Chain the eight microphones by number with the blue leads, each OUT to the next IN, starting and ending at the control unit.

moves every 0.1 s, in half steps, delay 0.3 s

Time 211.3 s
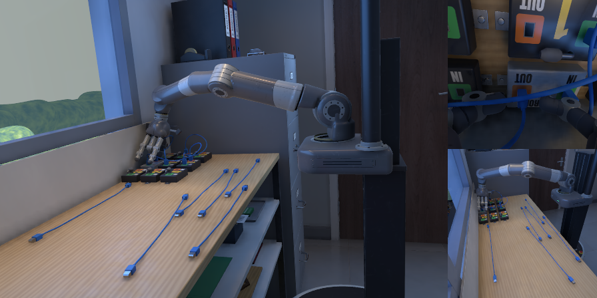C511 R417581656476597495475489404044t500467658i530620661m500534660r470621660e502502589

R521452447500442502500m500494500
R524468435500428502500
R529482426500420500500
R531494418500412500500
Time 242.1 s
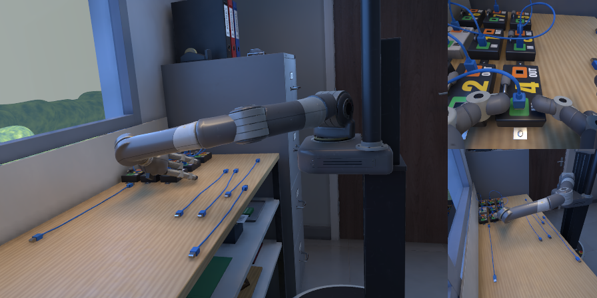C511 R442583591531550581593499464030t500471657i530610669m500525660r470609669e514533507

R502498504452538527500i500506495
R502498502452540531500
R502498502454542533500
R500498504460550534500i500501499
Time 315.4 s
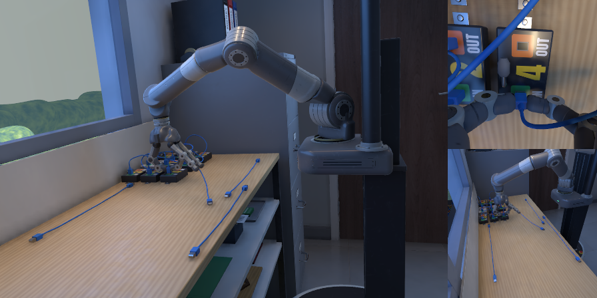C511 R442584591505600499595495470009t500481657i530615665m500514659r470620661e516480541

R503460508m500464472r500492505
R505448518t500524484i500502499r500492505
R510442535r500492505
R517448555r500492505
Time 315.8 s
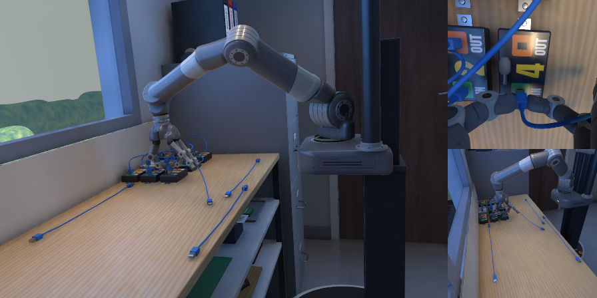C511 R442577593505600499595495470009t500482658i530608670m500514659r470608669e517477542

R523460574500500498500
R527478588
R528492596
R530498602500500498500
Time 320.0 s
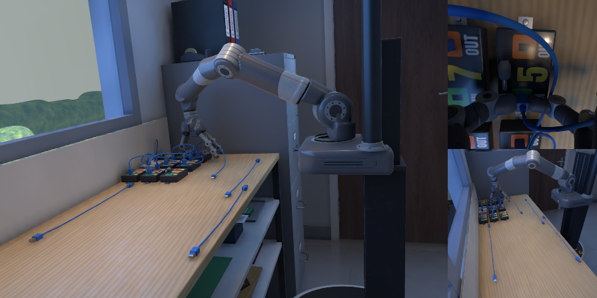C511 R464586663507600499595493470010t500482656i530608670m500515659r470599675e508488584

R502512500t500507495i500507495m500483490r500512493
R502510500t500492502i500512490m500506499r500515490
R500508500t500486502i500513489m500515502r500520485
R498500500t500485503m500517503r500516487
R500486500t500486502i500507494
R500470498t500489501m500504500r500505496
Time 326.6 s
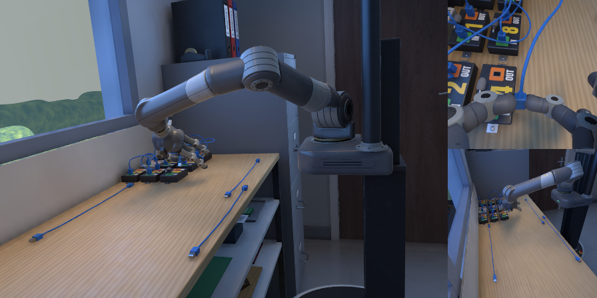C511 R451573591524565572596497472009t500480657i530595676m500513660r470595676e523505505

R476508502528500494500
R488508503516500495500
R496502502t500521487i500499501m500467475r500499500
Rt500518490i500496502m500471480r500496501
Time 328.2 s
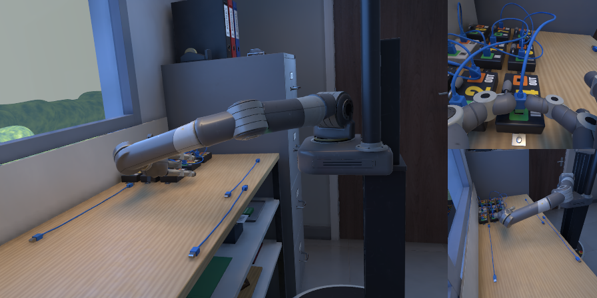C511 R442581591530535589595497470009t500480657i530593677m500513660r470593676e514532507

R500512502t500514493m500476485
Rt500516491m500473482
Rt500518490m500471479
Rt500520488m500468476
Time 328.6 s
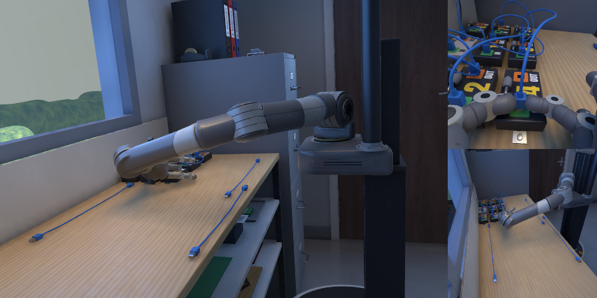C511 R442583591529534589595497470009t500480657i530595677m500513660r470594676e514533507

Rt500522487m500465473
R500500500
hold
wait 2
R500506502t500519489m500469478
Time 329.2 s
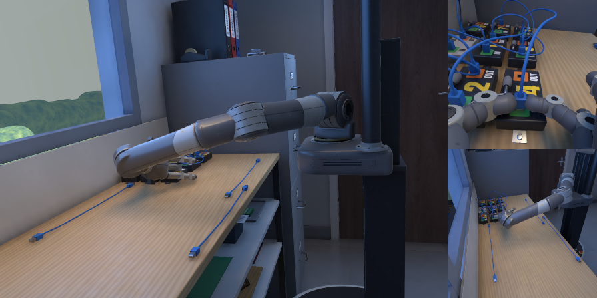C511 R442583591530535589595497470009t500481657i530595677m500513660r470594676e514533507

R500508502498500502500t500508496m500485492
R500510502496500502500t500499500m500499500
Rt500498500m500501500
R500508502496500500500t500497500m500502500
R500504502496500502500t500496500m500503500
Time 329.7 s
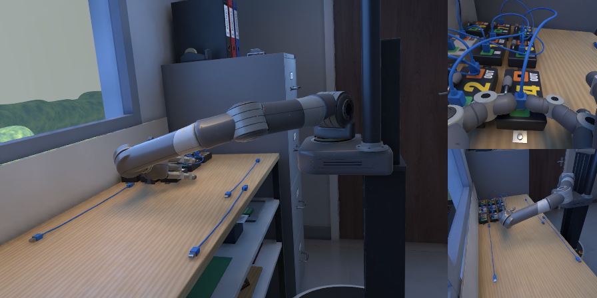C511 R442583591529536589595497470010t500480657i530595677m500513661r470594676e514532507

R502500502492500503500t500494500i500512493m500508499r500513494
R500498500484500505500t500496500i500517491m500508499r500517491
R500496502471500508500t500500501i500520488m500505499r500520487
R502496504459502511500i500516489m500501500r500517487
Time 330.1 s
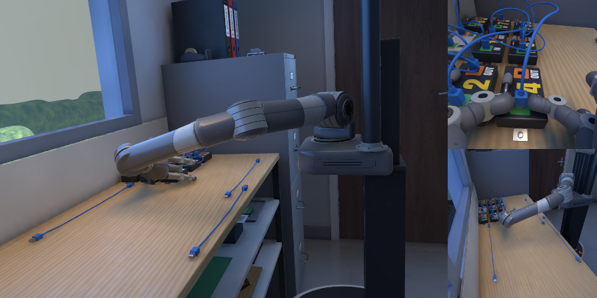C511 R442584592529540587595497470019t500476657i530597675m500518661r470597675e514531507

R504496504449502515500i500512490r500513490
R502496504445502517500t500501500i500509493r500508494
R502496504443502516500r500504497
R502496504441502516500i500503498r500502498
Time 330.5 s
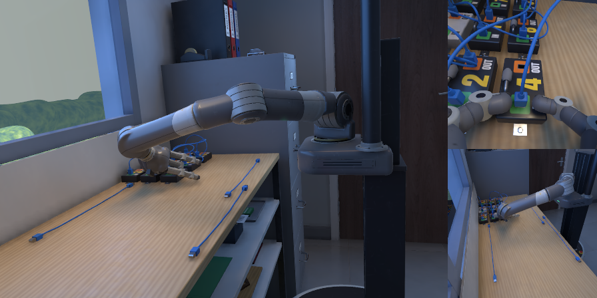C511 R442584592524570568595497470024t500475658i530620660m500522660r470621659e515514510

R502496504441502516500r500501499
R502498504443502514500
R502498502447502515500
R500498502453502513500i500501499
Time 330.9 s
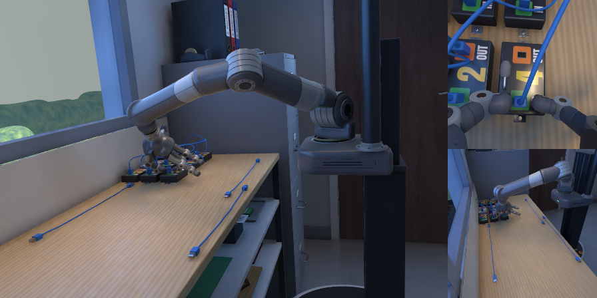C511 R442584592514594531595496470024t500475658i530624658m500522660r470624657e516492523

R500498502465502510500
R500498502478502505500
Ri500502498
R500500500496500500500
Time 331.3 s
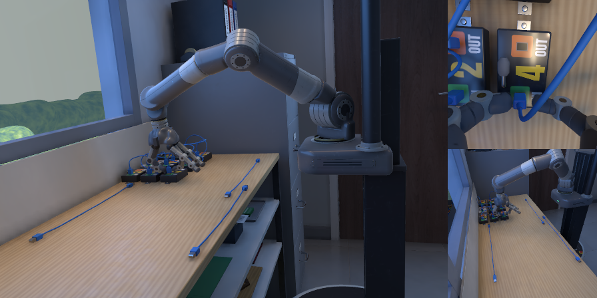C511 R442584591506600503595495470024t500475658i530623658m500522660r470625657e516481539

hold
hold
R502498502
R502496502
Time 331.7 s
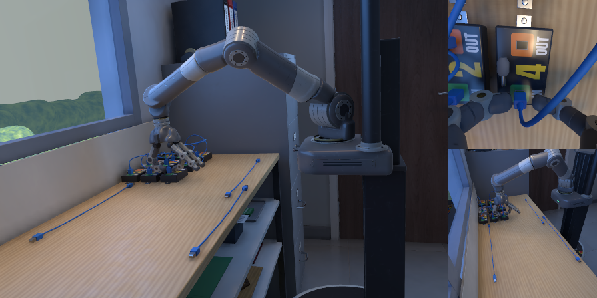C511 R442584591505600498595494470024t500475658i530623659m500522660r470625657e516480542

hold
R500498500
hold
hold
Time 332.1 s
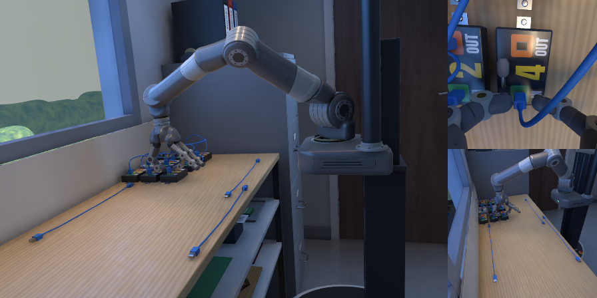C511 R442583591505600498595494470024t500475658i530623659m500522660r470625657e516479542

Rt500504500i500502498m500496500
Rt500505500m500495500
Rm500495500
Rt500504500m500495500
Rt500498500m500495500
Rm500498500
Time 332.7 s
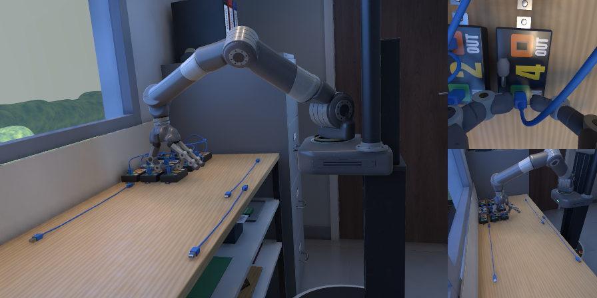C511 R442583591505600498595494470015t500479658i530622660m500517660r470625657e516479542

Rt500508495i500501499m500487492r500497503
Rt500518489i500498502m500474482r500493506
Rt500525484i500494505m500467473r500493506
R500494500t500523485i500492506m500468475r500492506
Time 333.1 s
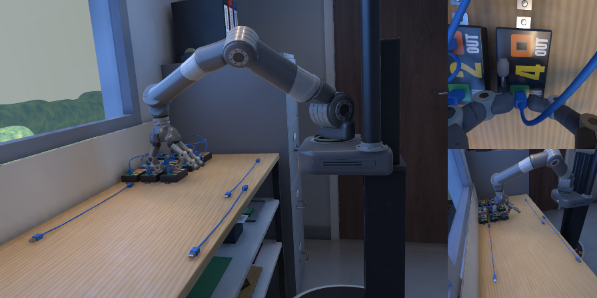C511 R442583591505600498595494470012t500479658i530622660m500514660r470624657e516479542

R502486502t500524485i500492506m500466475r500492506
R502472504i500494504m500466474r500492506
R505458510i500498501r500492505
R510456533502500498500r500492505
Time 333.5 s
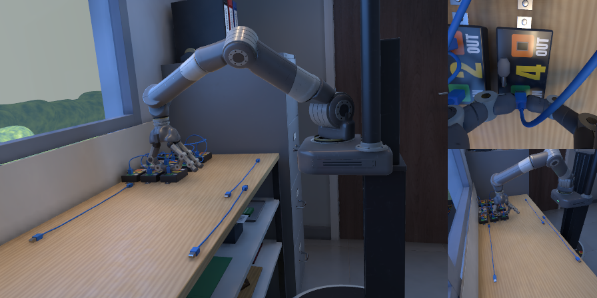C511 R442583592505600498595494470009t500481657i530611668m500513659r470615665e516479542

R515464553i500502498r500492505
R518482563500500496500r500492505
R520498561500500496500
R511510541
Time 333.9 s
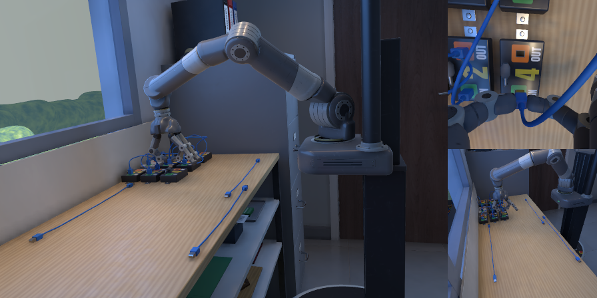C511 R445573600506600499595494470009t500481657i530603673m500514659r470604672e518476545

R505512518502500498500t500524484m500464472r500498501
hold
hold
R500500500
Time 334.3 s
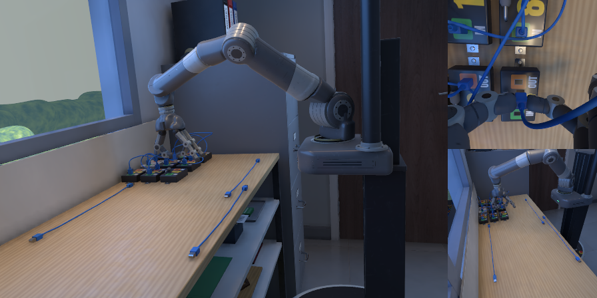C511 R447575608508600500595492470009t500481657i530602674m500514659r470599675e516477550

hold
hold
hold
R500508502
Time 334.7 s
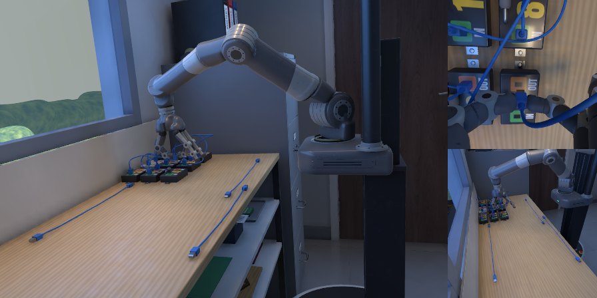C511 R447575608508600500595492470009t500481657i530602674m500514659r470599675e516477550

R500516502
R498526502498500498500
R498530500
R498528500
R502520500
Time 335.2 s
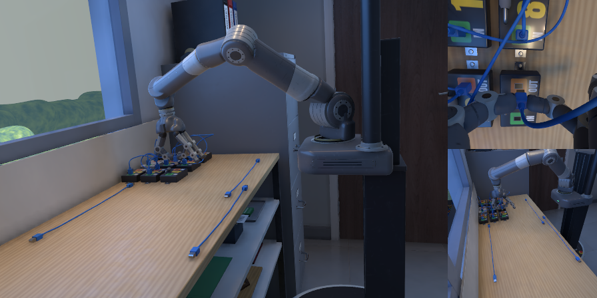C511 R447578608509600500595492470009t500481657i530602674m500514659r470599675e514479550

R502512502
R500510502
hold
hold
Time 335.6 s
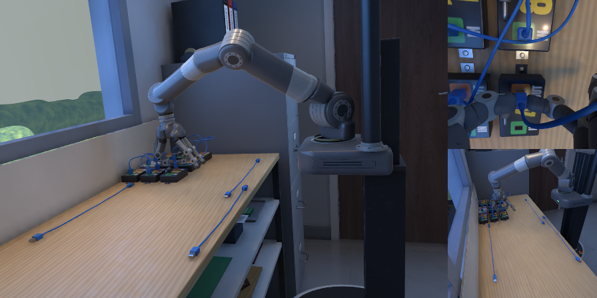C511 R447583608509600499595491470009t500481657i530602674m500514659r470599675e513480550

R500508500
R502512500
R502518500
R500524500
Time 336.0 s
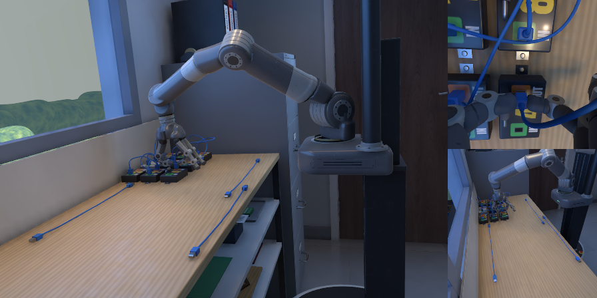C511 R447583608509600499595491470009t500482657i530602674m500514659r470599675e513481550

R500528500
R500526500
R500530500
R502530500
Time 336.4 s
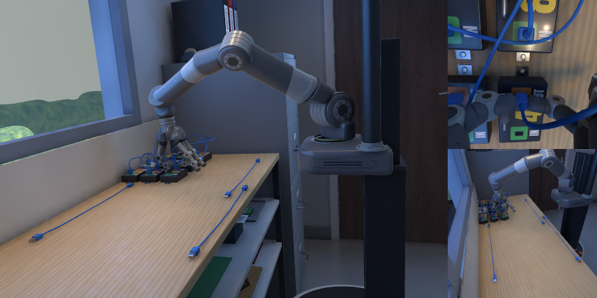C511 R447585608509600500595492470009t500482657i530602674m500514659r470599675e512482550

R502530500
hold
hold
R502520500t500520488i500503498m500466477r500502499
R502512500t500507496i500513491m500483490r500512493
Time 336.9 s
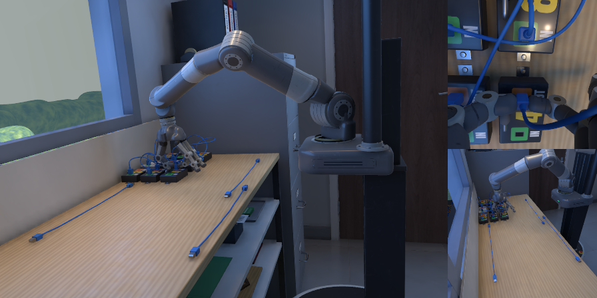C511 R447585608508600500595492470010t500482656i530602674m500515658r470599675e512482550

R502510500t500492503i500520485m500506500r500516490
R502508500t500486502i500518487m500514501r500522484
R500500500t500485503m500517503r500516487
R500486500t500486502m500512502
R500470500t500489501i500505496m500504501
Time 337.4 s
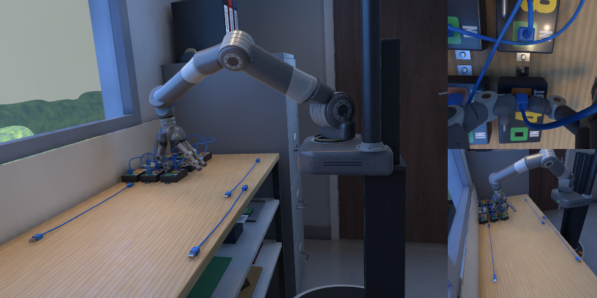C511 R447586608509600499595491470019t500477657i530613666m500520658r470615665e512482550

R502456496i500505496
R509444489t500499500i500505496m500499500
R515438479498500500500t500504500i500505495
R522440467494500502500t500505500
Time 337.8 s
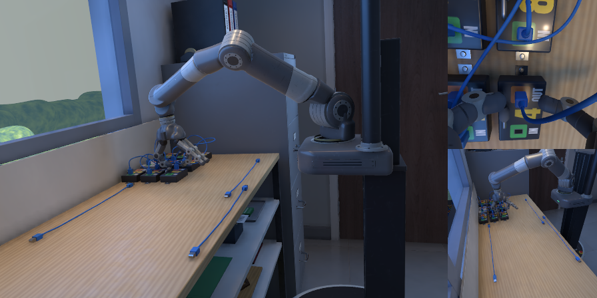C511 R447581608509600499595491470043t500464658i530619662m500530660r470624657e514479550

R531450456492500501500
R540468442492502501500
R546484435492502503500
R548492431490500503500
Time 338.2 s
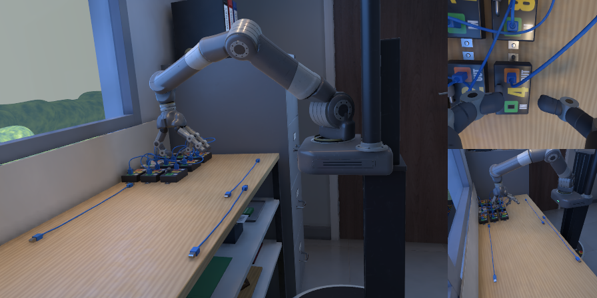C511 R452567600508600496595492470039t500467658i530624657m500530660r470624657e523469547

R551496429490500501500
R551500427490500501500
R551502425490500503500
R551500427490500503500
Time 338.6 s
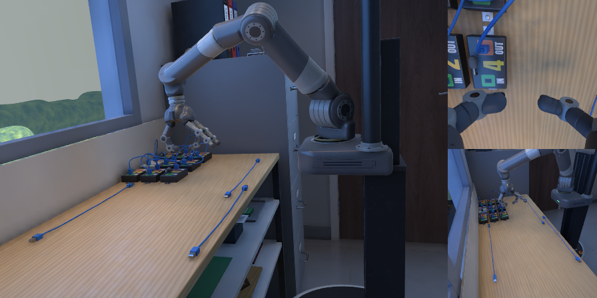C511 R461565587505599490595492470039t500468658i530625657m500530660r470624657e536460542

R551500427490500501500
R551500427490502501500
R551500427490500503500
R551498427488500503500
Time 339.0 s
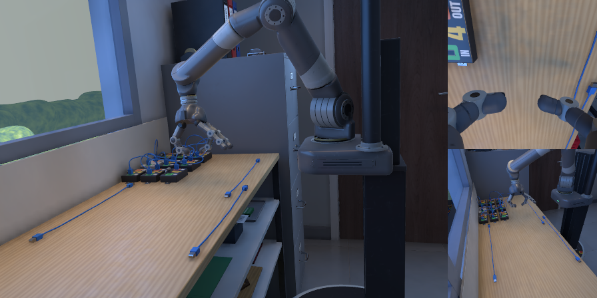C511 R472565570502599483595493470039t500468658i530625657m500530660r470624657e550452540

R551500427488500503500
R551512427490500503500
R551526429490500501500
R544546435490500501500
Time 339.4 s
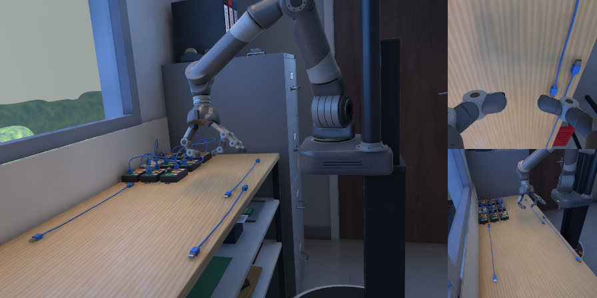C511 R483565553499597475595494470039t500468658i530625657m500530660r470624657e565445545

R538566444492500503500
R531572458494500502500e478514463
R522564471496500502500e469518458
R511546485e474514472
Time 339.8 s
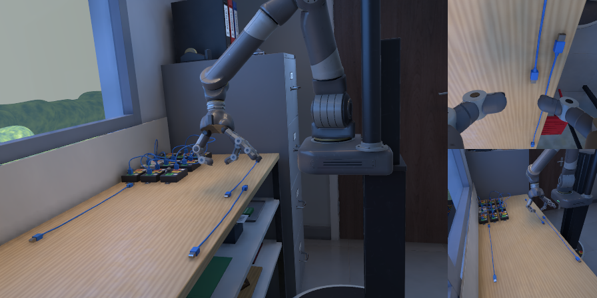C511 R493573538496595468595494470039t500468658i530625657m500530660r470624657e569443546

R504526494498500500500e483510485
R502510500
hold
R500500500
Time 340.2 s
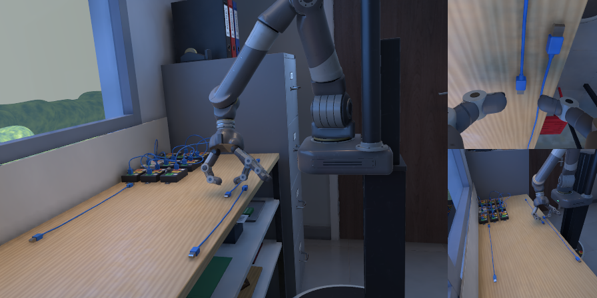C511 R497585532495594466595494470039t500468658i530625657m500530660r470624657e564447539

hold
R500502500t500504500m500496500
R500510500t500505500m500495500
R500520498m500495500
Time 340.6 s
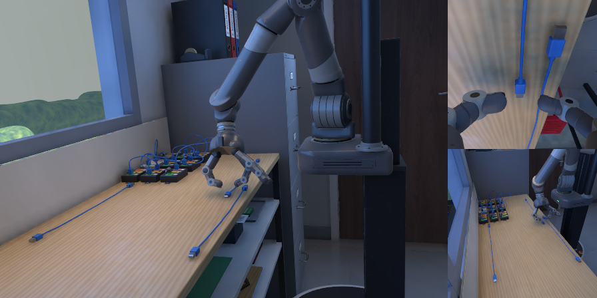C511 R497586532495594466595494470039t500468658i530625657m500530660r470624657e563447539

R500528498t500504500m500495500
R498530500500502500500m500495500
R500522500t500503500m500495500
R500514500t500503499m500495500
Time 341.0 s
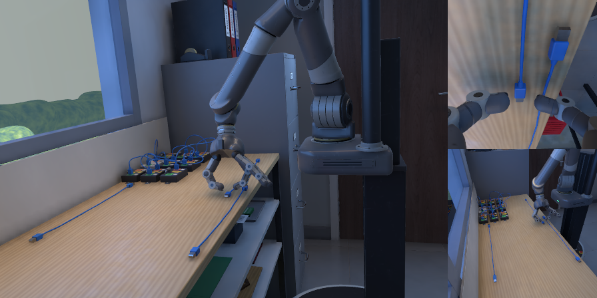C511 R497590532496594466595494470028t500472658i530625657m500524660r470624657e560449537

Rt500503500m500495500
Rt500503501m500495500
Rt500503501m500495500
Rt500503501m500495500
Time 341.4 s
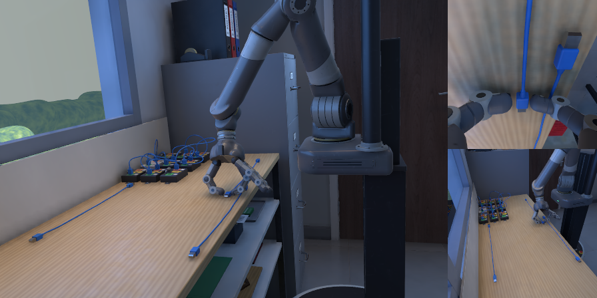C511 R496593532495594466595494469019t500476657i530625657m500518660r470624657e557450535

Rt500504501m500495500
Rt500503499i500499502m500494496r500499501
Rt500511494i500495504m500481487r500497503
Rt500518489i500493506m500471477r500494505
Rt500520488i500492506m500469476r500492506
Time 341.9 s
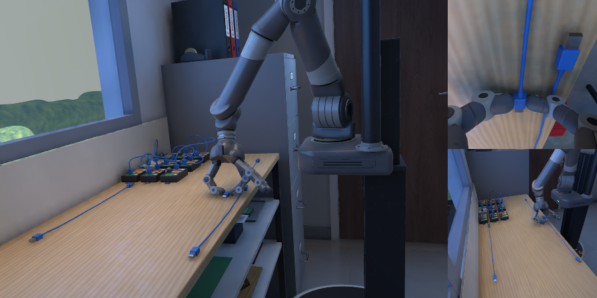C511 R496593532494594466595495469012t500478657i530625657m500514661r470624657e558450535

R504496500t500521489i500492506m500468477r500492506
R502484502i500492506r500492506
R494462506504500498500t500519490i500492505m500469478r500492505
R485444513510498497500t500516491i500492505m500472481r500492505
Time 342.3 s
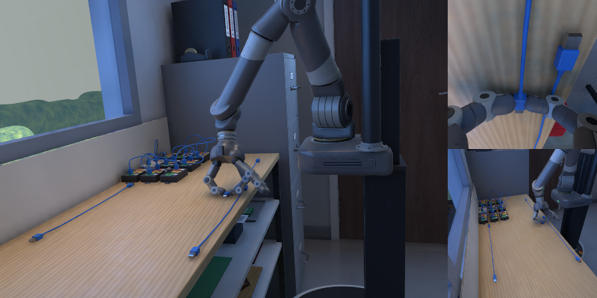C511 R497593532495594466595494470009t500480656i530617663m500513659r470618662e558450535

R470438528522498493500t500513494i500492505m500477486r500492505
R455440543535498490500t500512494i500492505m500478487r500492505e514508463
R440458558547498487500t500514493i500492505m500475484r500492504
R430476568555498485500t500516491i500491504m500472481r500492504
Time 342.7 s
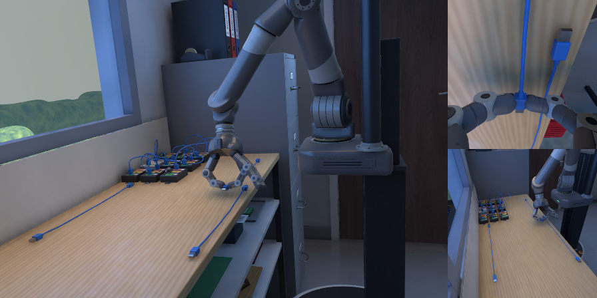C511 R495584534497596471595494470009t500480656i530607669m500513660r470608669e564447538

R425488571557496484500t500518489i500493503m500469478r500494503e436574408
R425496573557496484500t500520488i500495502m500467475r500496503e425588415
R425500575559498486500r500496502e421600419
R425500573559498486500e420610429
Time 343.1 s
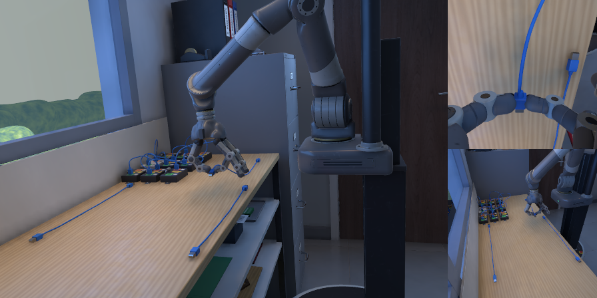C511 R480576550509599511595494470009t500480657i530596675m500513660r470598674e556458521

R427498574559496486500
R427498576559496486500
R425500575559498486500
R423502575559498486500
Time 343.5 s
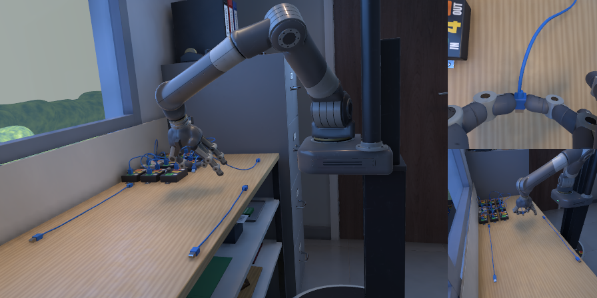C511 R464575568520583551595495470009t500480657i530594676m500513660r470594676e538481506

R431504570555496485500
R442504560547496487500
R459506546535498492500
R476508527520498495500
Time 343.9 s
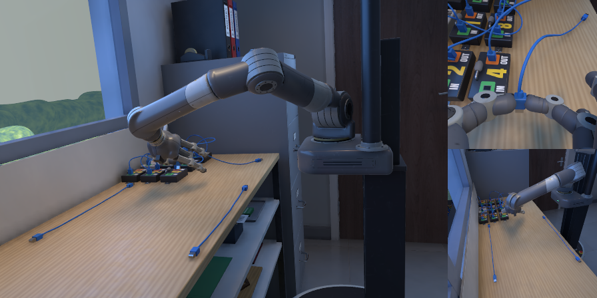C511 R450574583527556578595497469009t500480657i530594676m500513660r470594676e521510505

R489504511510498499500
R496502504504498500500t500517490i500498501m500471480r500498501
Rt500514492i500493503m500476484r500493503
Rt500511495i500493503m500481489
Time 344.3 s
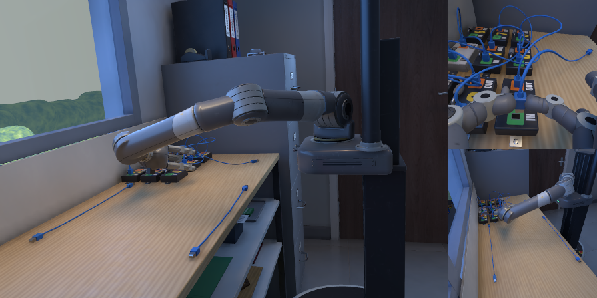C511 R442574591530536588595497469009t500480657i530594676m500513660r470594676e514523508

Rt500509496i500497501m500483491r500498501
Ri500502499r500503499e502508496
R502506502i500505498m500483490r500505498
R502514502e500524494
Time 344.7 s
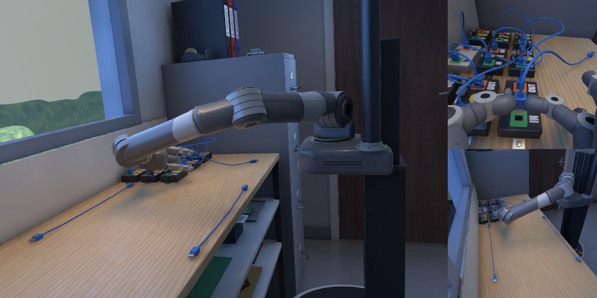C511 R442575591529535589595497470009t500480657i530588679m500513660r470588679e514523508

R500520502502500498500e498534496
R500528500e498532498
R500526500
R500520500i500502499r500502499
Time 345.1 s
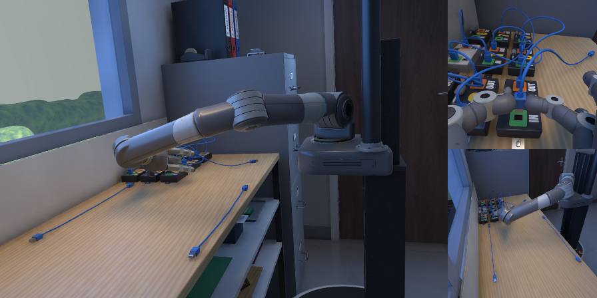C511 R442577592529535589595497470010t500480657i530592677m500513660r470592677e515528507

R500516500
R500516500
R500516502t500511494m500480487
R500514502t500514493m500477485
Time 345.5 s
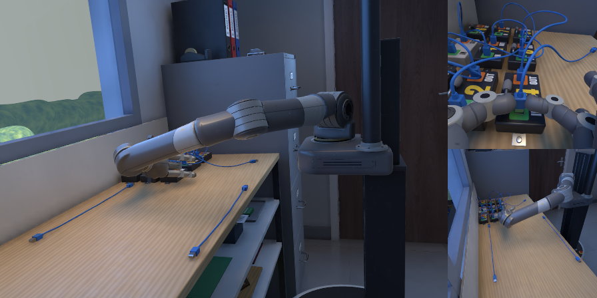C511 R442582592529534589595497470010t500480657i530594676m500513660r470594676e514532507

Rt500516491m500474482
Rt500518490m500471479
Rt500520488m500468476
Rm500467475
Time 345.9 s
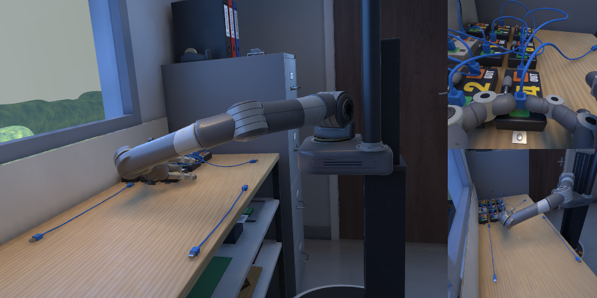C511 R442583591529534589595497470009t500480657i530594676m500513660r470594676e514532507

R500500500
hold
hold
hold
R500506502498500500500t500518490m500471479
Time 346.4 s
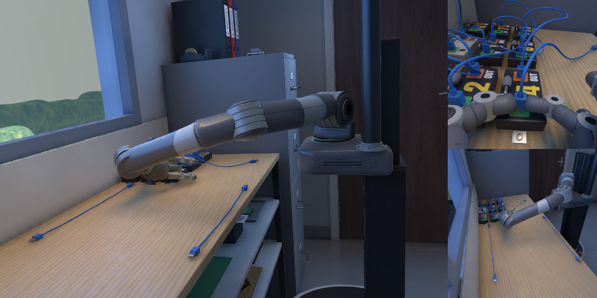C511 R442583591529534589595497470009t500480657i530594676m500512660r470594676e514532507

R500510502t500508496m500486493
R500510500496500502500t500499500m500499500
Rt500498500m500501500
R500508502496500500500t500497500m500502500
R500504502496500500500t500496500m500503500
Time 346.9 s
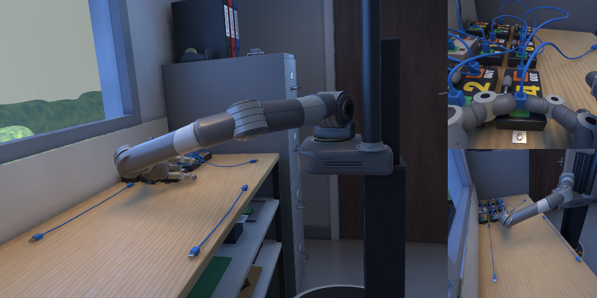C511 R442583591529536589595497470010t500479657i530594676m500513660r470594676e514531508

R502500502492504503500t500492500i500513494m500511499r500513494
R502498502486510505500t500493501i500517491m500511500r500517491
R500496502475518508500t500498501i500517490m500507500r500517490
R500498502465524512500t500501501i500516489m500502500r500516489
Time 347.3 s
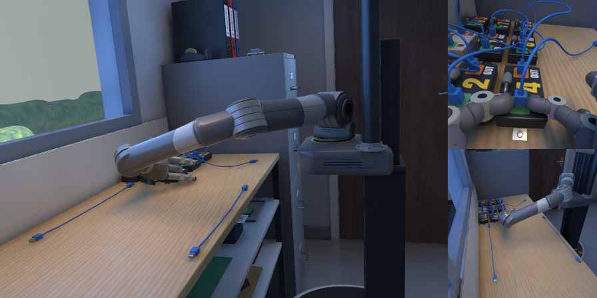C511 R442584592531541586595497468024t500473657i530601673m500521660r470601673e514530508

R500496504459528517500i500514490r500514490
R502496504455534521500i500510492r500510492
R502494504452536525500
R500496504454536529500i500502498
